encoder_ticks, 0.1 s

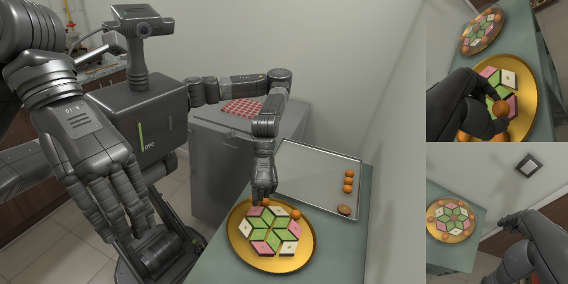R joints 121 55 -59 94 -95 113 -144, 424 -321 398, 0 0 -100, 100 0 0, 96, tips 15 -12 123, 21 106 124, 4 106 125, -13 107 122, -28 104 102. L joints 101 50 -98 122 80 -51 23, 414 88 67, 0 0 -100, -59 81 0, 15, tips 15 -26 124, 16 -68 125, 7 -44 67, -10 -41 59, -22 -41 53. Torso joints 277. Base. Camera 669 -420 655, -53 63 -57, 76 66 2
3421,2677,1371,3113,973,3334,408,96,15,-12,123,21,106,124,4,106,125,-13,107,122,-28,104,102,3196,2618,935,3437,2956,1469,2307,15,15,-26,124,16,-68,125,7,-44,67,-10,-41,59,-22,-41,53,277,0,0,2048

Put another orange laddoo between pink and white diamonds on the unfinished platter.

3424,2675,1372,3110,973,3336,408,96,15,-12,123,21,106,124,4,106,125,-13,107,122,-28,104,102,3192,2543,933,3438,2946,1479,2319,0,16,-32,123,16,-63,124,7,-44,67,-10,-41,59,-21,-41,53,275,0,0,2048
